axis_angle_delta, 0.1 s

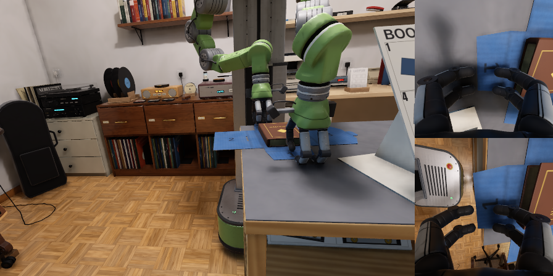R 330 13 -1, 18 3 -98, 97 15 18, 30, tips 18 -23 131, 18 23 131, -18 23 131, -18 -23 131. L 608 103 1, -18 -3 -98, -97 -16 18, 30, tips 18 24 131, 18 -23 130, -18 -23 130, -18 23 130. Base. Camera 1113 0 229, -92 -23 -33, -22 97 -7

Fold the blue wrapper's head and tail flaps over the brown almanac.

right position: 0.0 0.0 0.0; gripper: 3.1; thumb: 0.0 0.0 0.0; index: 0.0 0.0 0.0; middle: 0.0 0.0 0.0; ring: 0.0 0.0 0.0
left position: -0.2 0.1 -0.2; rotation: -0.18 0.98 -0.03 0.5; gripper: 3.3; thumb: 0.0 0.0 0.0; index: 0.0 -0.3 0.1; middle: 0.0 -0.3 0.2; ring: 0.0 0.0 0.0
base: 0.0 0.0 0.0
